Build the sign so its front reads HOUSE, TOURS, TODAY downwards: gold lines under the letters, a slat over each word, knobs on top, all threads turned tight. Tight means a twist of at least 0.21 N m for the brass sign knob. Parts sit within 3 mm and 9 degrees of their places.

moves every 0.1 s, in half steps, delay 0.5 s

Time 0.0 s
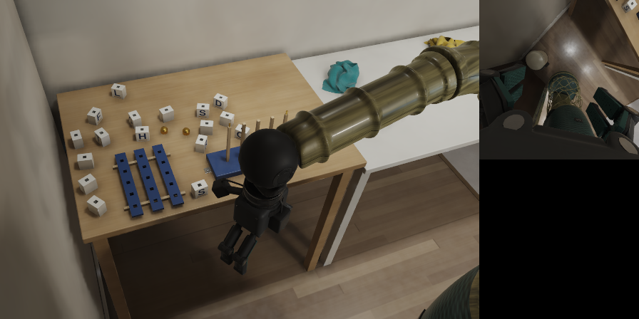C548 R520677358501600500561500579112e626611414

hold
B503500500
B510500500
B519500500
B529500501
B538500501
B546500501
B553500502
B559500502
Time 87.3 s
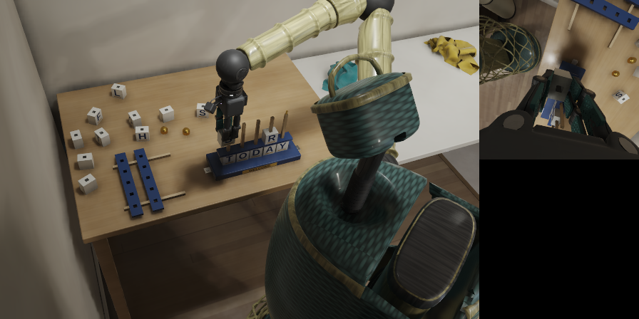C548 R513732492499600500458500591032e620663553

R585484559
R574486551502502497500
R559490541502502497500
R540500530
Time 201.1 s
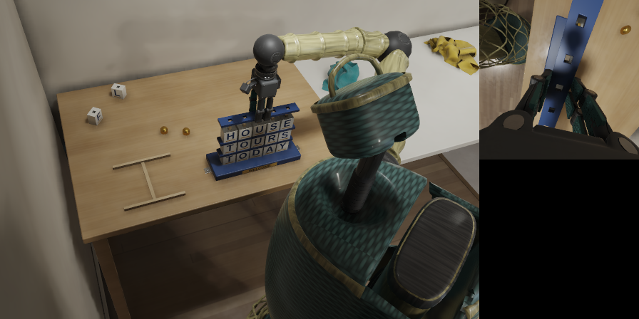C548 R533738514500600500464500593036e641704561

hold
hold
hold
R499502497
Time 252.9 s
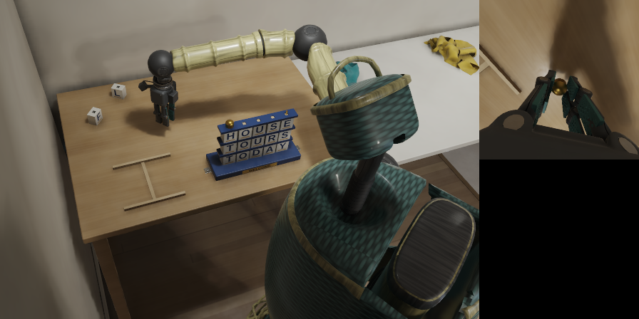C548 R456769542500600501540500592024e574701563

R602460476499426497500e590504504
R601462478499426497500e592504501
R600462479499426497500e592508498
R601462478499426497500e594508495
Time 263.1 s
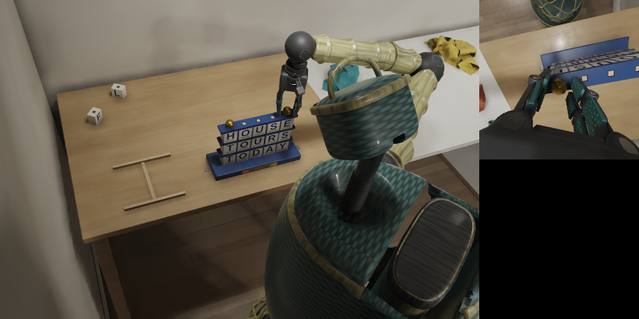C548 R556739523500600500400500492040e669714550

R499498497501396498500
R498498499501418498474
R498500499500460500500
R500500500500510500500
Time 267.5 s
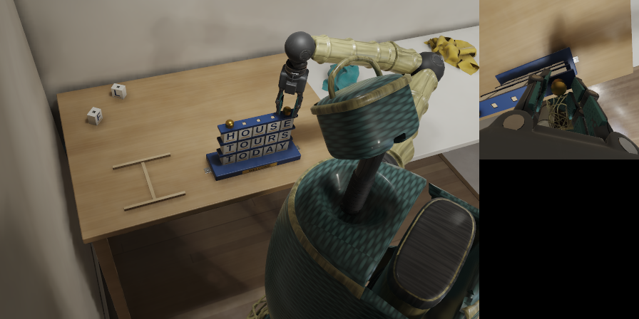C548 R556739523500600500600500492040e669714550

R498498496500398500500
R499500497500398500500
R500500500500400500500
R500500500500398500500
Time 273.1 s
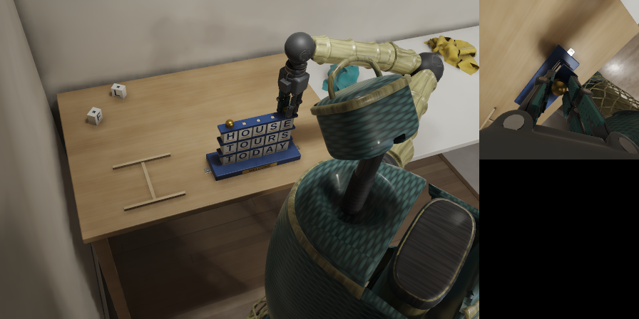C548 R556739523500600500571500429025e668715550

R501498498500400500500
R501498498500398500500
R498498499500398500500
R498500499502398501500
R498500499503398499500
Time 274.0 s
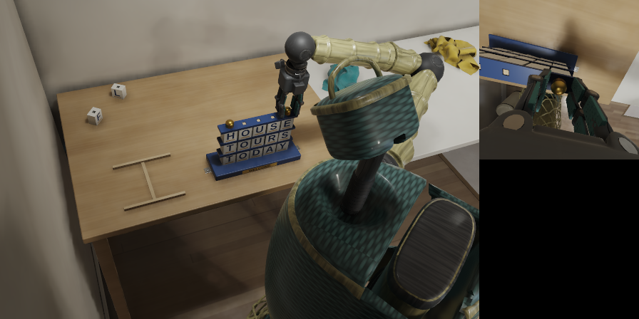C548 R556739523499600500583500556041e669715550

R500500500502400501500
R498498499502398501500
R499498497501400498500
R498500499501400498500
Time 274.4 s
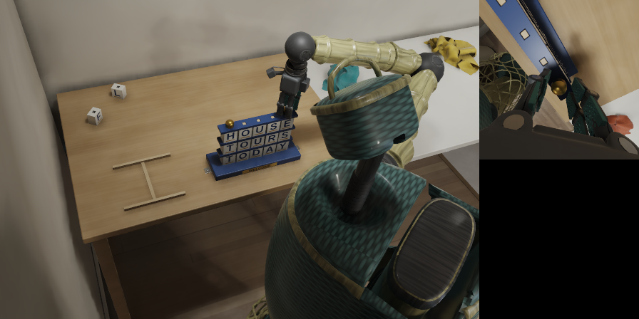C548 R556739523500600500529500596041e669715550

R498500499500398500500
R500500500500398500500
R501500498502398501500
R499500497502400501500
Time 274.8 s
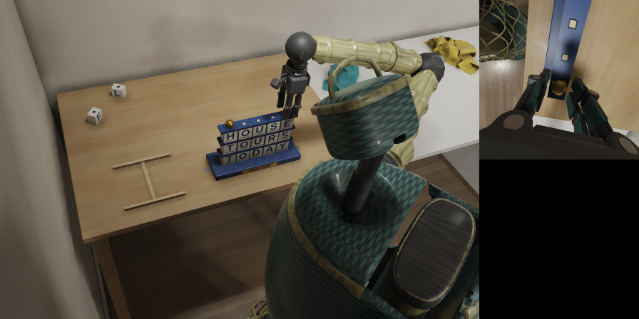C548 R556739523500600500454500589041e669715550

R498498499500400500500
R500498500500400500500
R500500500500398500500e495506504
R499500497502398501500
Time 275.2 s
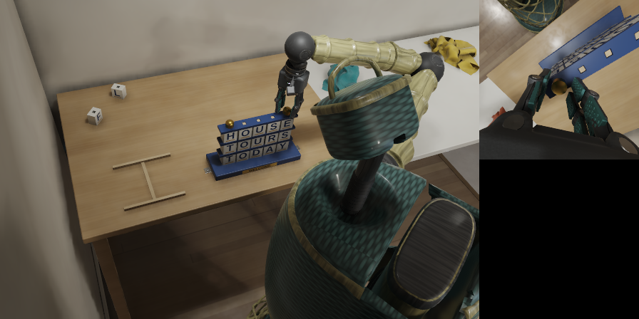C548 R556739523500600500402500521041e669715550

R498500499503388499500
R498500499501392498500
R498500499500398500500
R500500500500420500473
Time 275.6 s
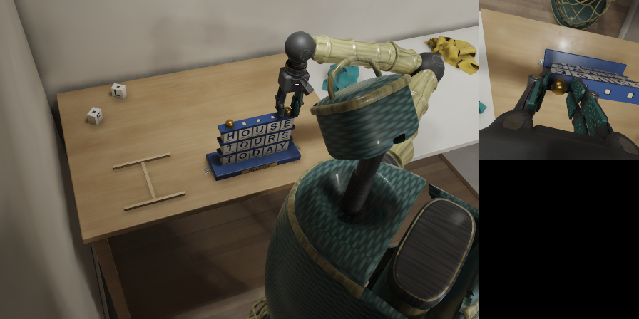C548 R556739523500600499412500452041e669715550

R501498498500462500500
R499498497500510500500
R498498499500560500500
R500498500500592500500
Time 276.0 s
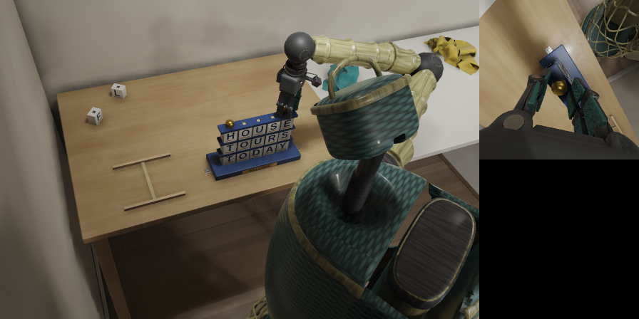C548 R556739523500600500467500405041e668715550

R500498500500602500500
R500498500500602500500
R500498500500600500500
R500498500500600500500
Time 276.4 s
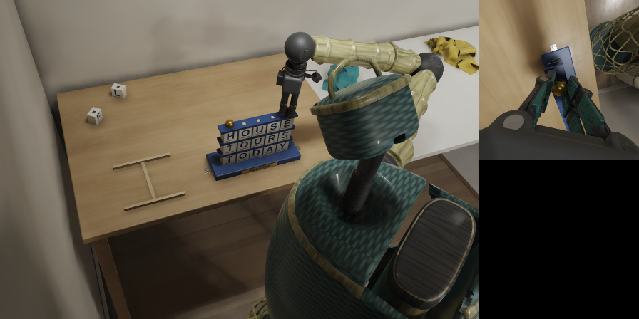C548 R556739523500600500464500407024e668715550

R500498500500600500500
R500498500500600500500
R500498500500592500500
R500498500500568500500
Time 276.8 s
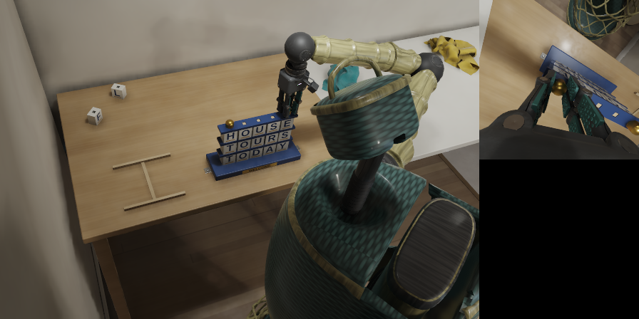C548 R556739523500600500409500458024e669715550

R500498500500544500500
R500498500500534500500
R500498500500532500500
R500498500500532500500
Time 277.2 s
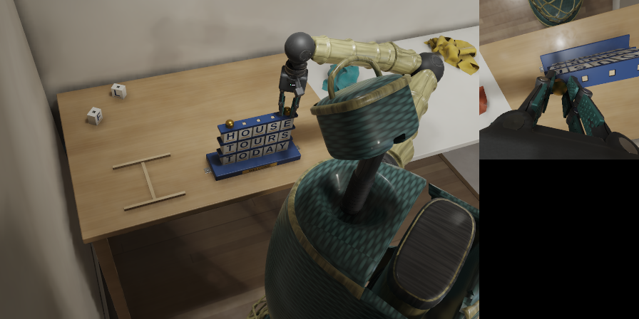C548 R556740523500600500405500531024e669715550

R500498500500534500500
R500498500500542500500
R500498500500566500500
R500498500500590500500
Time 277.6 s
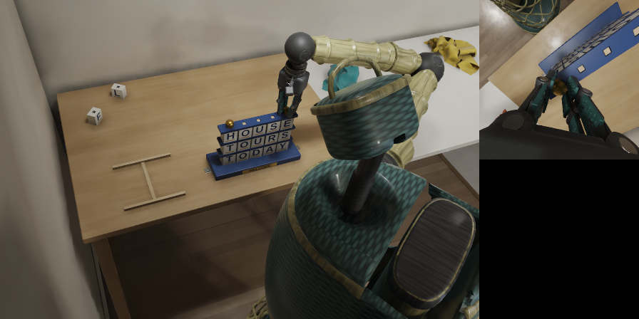C548 R556740523500600500419500558024e669715550

R500498500500600500500
R500498500500600500500
R500498500500582500500
R500498500499554502500
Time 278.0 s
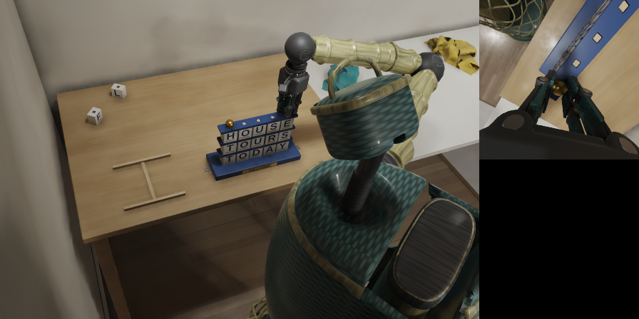C548 R556740523500600500445500584024e669715550

R500498500499538502500
R501498498500534500500e498506503
R500498500498532499500
R500498500498534499500
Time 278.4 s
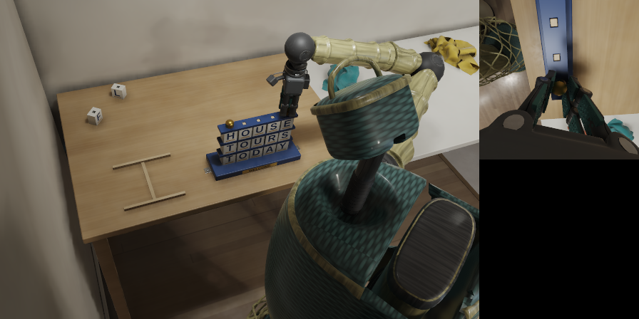C548 R556740523500600501518499598024e669714550

R500498500500534500500
R500498500500552500500
R501500498500578500500
R501500498500596500500
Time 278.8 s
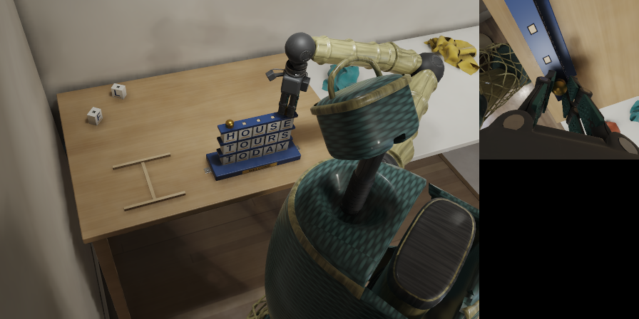C548 R556740523500600500539500592024e669715550

R501500498500600500500
R500500500500600500500
R500500500500602500500
R500500500500600500500
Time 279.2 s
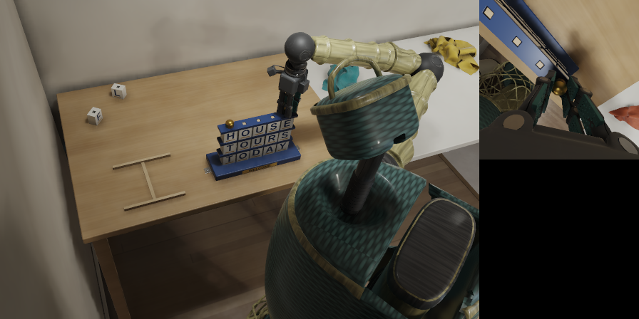C548 R556740523500600500580500560024e669715550

R500500500499600502500
R500500500499602502500
R500500500500582500500
R500500500500542500500
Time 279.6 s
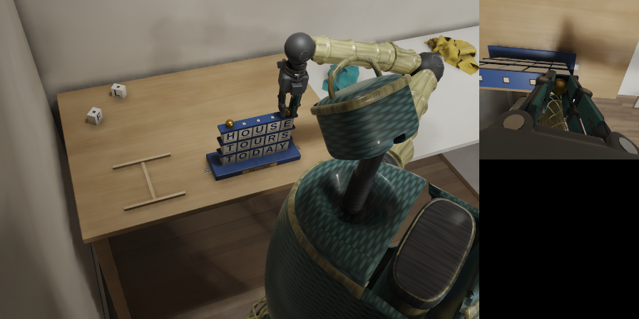C548 R556740523500600501600500497024e668715550

hold
hold
R500500500500456500516
R500500500500412500500
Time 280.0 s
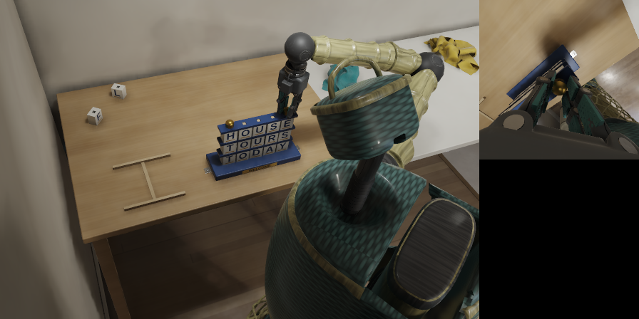C548 R556740523500600500574500432024e669715550

R500500500500398500500
R499498497502400501500
R499498497503398499500
R499498497501398498500
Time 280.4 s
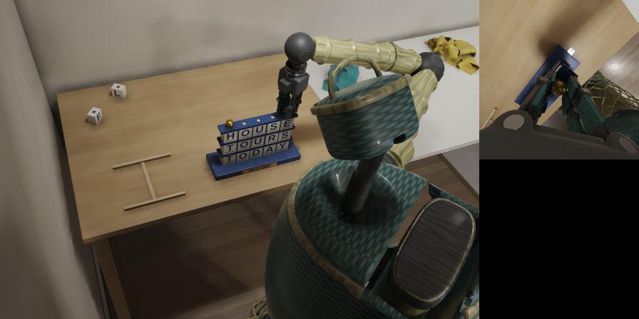C548 R556740523500600500578500438025e669715550

R498500499500398500500
R498500499500398500500
R500498500500400500500
R498498499500400500500
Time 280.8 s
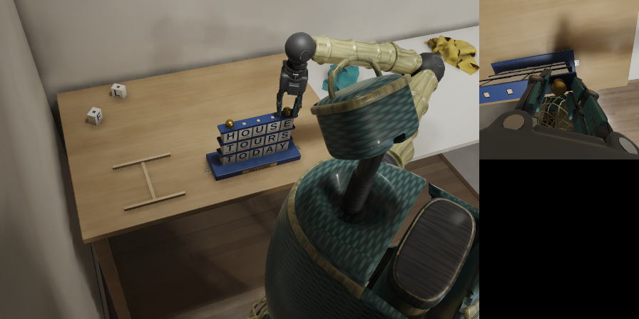C548 R556740523500600501599500511040e669715550

R498500499502398501500e498508503
R501500498503398499500
R501500498501390498500
R498498499500394500500
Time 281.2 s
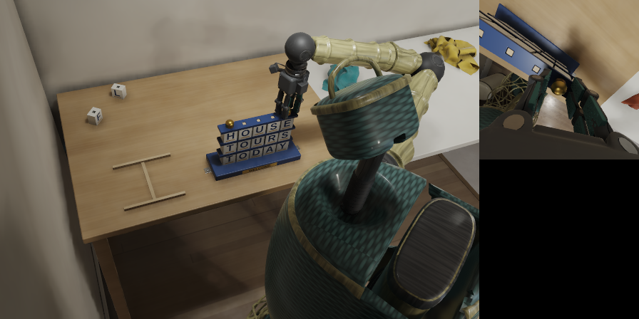C548 R556740523500600500563500577040e669715550

R498500499500398500500
R500500500502398501500
R500500500502398501500
R499498497500398500500
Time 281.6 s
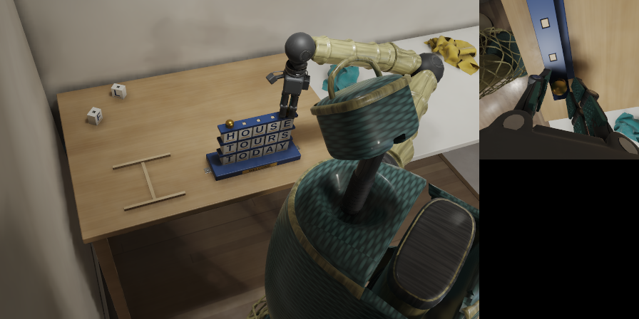C548 R556740523500600500492500600040e669715550

R499498497500400500500
R498500499500400500500
R500500500500398500500
R500500500502400501500
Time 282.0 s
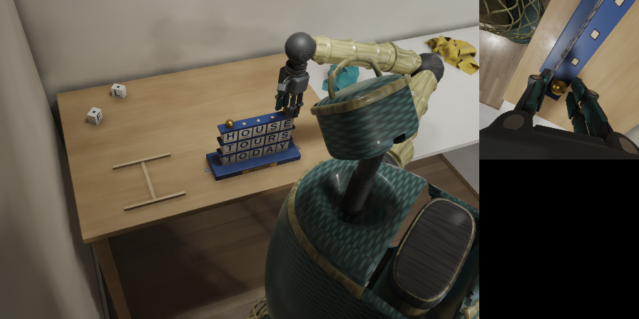C548 R556740523500600500424500565040e669716550

R498500499502400501500
R499498497501398498500
R499498497501398498500
R498500499500400500500
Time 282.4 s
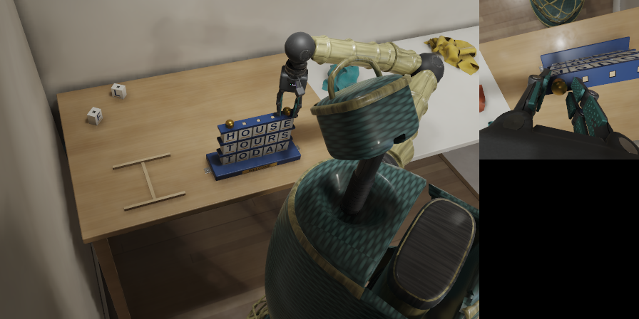C548 R556740523500600499400500493040e669715550

R500500500502400501500
R500498500502420501474
R499498497500460500500
R498500499498510499500
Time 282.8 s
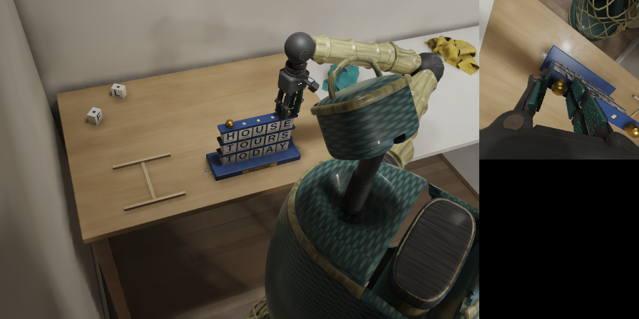C548 R556740523501600500442500419040e668715550

R498500499500558500500
R500500500500590500500
R500500500500600500500
R500500500500600500500
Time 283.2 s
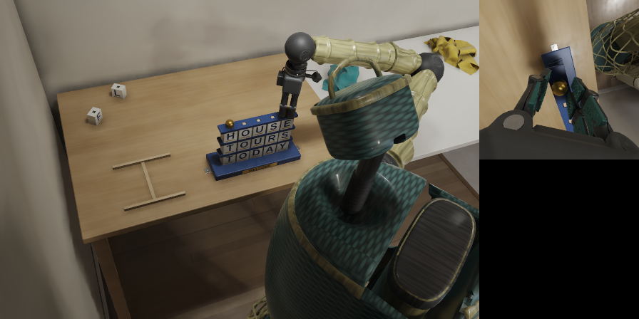C548 R556740523500600500484500401026e669715550

R500500500500598500500
R500500500500598500500
R500500500500600500500
R500500500499598502500e499508502
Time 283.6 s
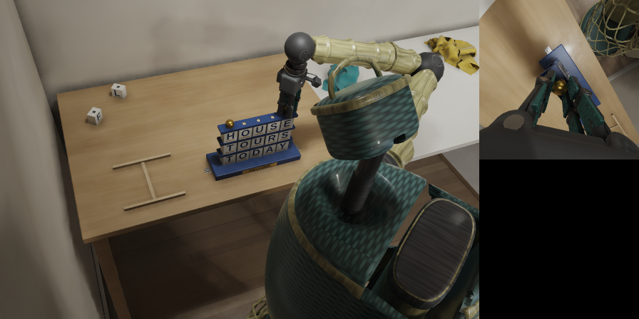C548 R556740523500600500432500427024e669715550

R500500500499600502500
R500500500499608502500
R500500500500604500500
R500500500500598500500
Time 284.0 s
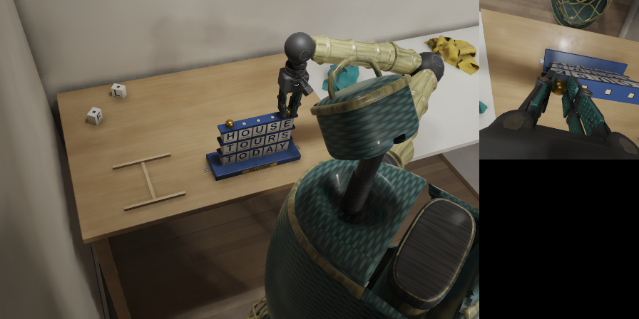C548 R556740523500600500400500493024e669714550

R500500500500598500500
R500500500500600500500
R500500500500600500500
R500500500500600500500
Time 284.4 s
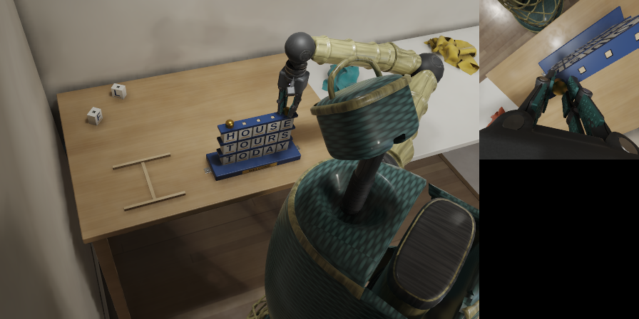C548 R556740523500600500423500564024e669715550

R500500500499598502500
R500500500499596502500
R500500500498580499500
R500500500498562499500
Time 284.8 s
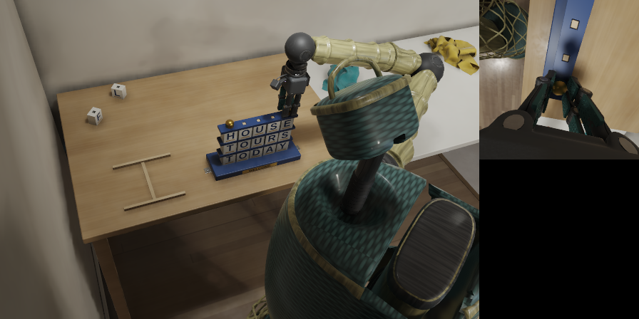C548 R556740523500600500488500599024e669715550

R500500500500556500500
R500500500500554500500
R500500500500554500500
R500500500500552500500
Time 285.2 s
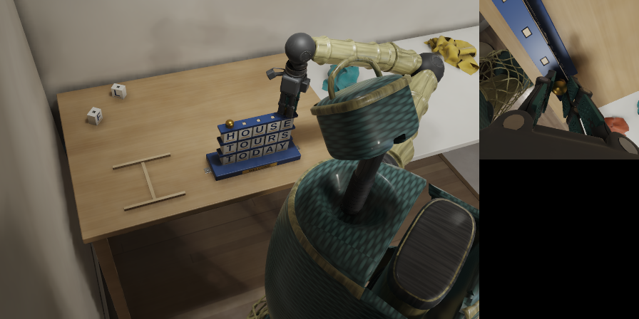C548 R556740523500600500554500584024e669715550

R500500500500554500500
R500500500499554502500
R500500500499552502500
R500500500500552500500
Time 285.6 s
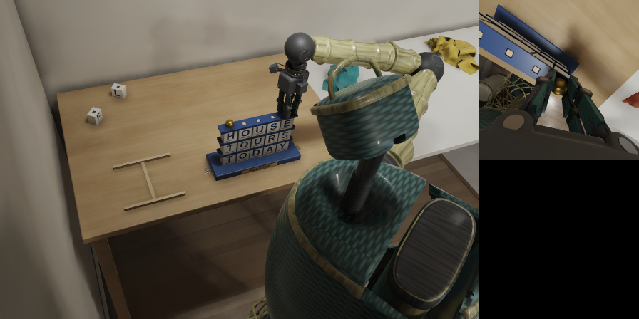C548 R556740523500600500584500555024e669715550

R500500500500554500500
R500500500500554500500
R500500500500554500500
R500500500500492500500
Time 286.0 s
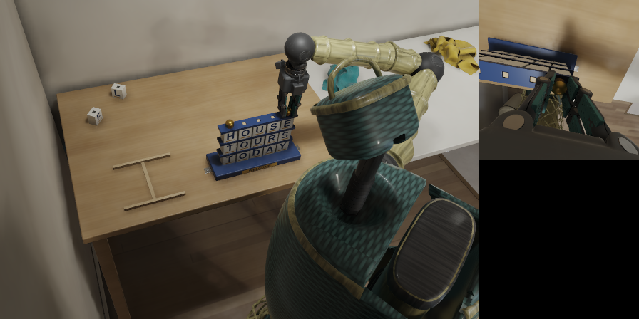C548 R556740523500600500599500517024e669715550

R500500500500468500500
hold
hold
hold
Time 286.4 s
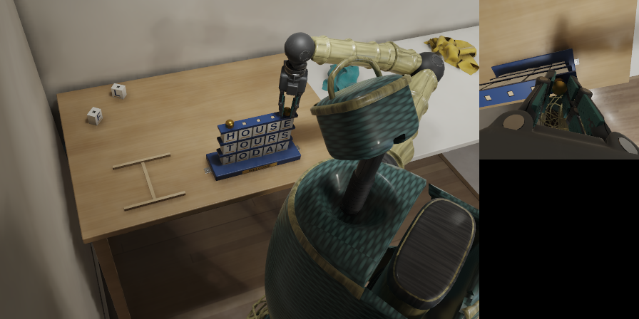C548 R556740523500600500597500477024e669714550

R500500500500524500500
R500500500500550500500
R500500500500562500500
R500500500500558500500
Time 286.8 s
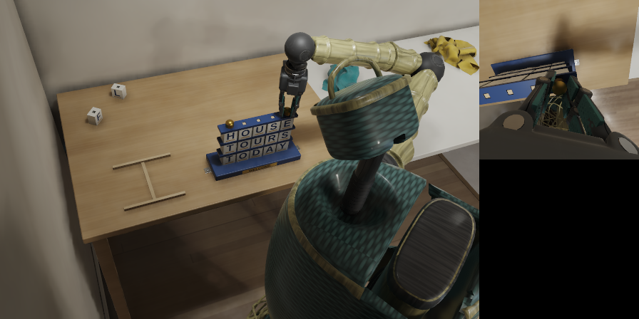C548 R556740523500600500600500490024e669715550

R500500500500536500500
R500498500500514500500
hold
hold
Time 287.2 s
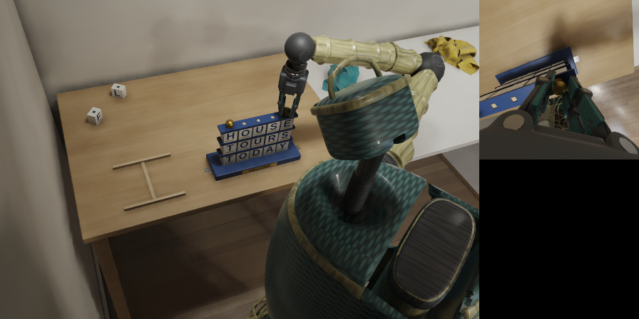C548 R556740523500600500590500457025e669714550

R500498500501502498531
hold
hold
R498500499500502500500
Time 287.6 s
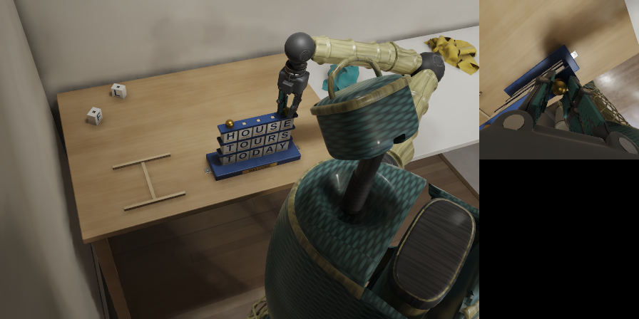C548 R556740523500600500586500449025e669715550

hold
hold
R501496498
R501484498
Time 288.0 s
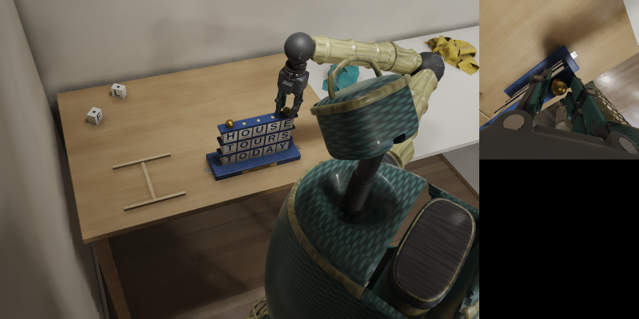C548 R556740523500600500585500448055e669714550

R501468498
R504442498
R510418500
R522410503
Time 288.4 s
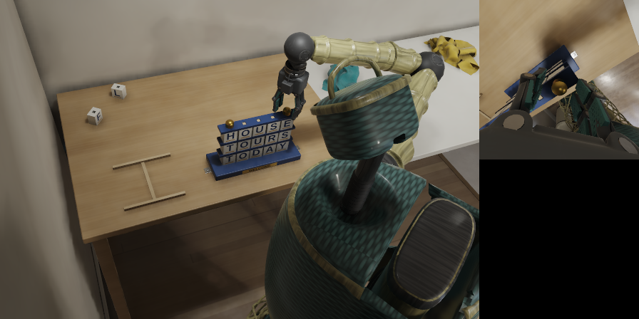C548 R556740523500600500585500448056e669714550

R529416503
R529430503
R525444503
R516464501
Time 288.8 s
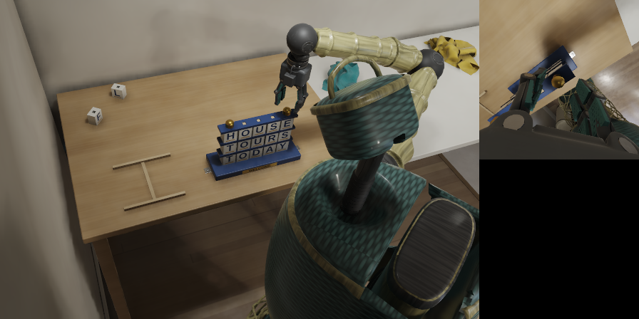C548 R558727523500600500585500448056e667711551

R507478500e507490497
R503490499e505490496
R501496498500500500500e502494497
hold
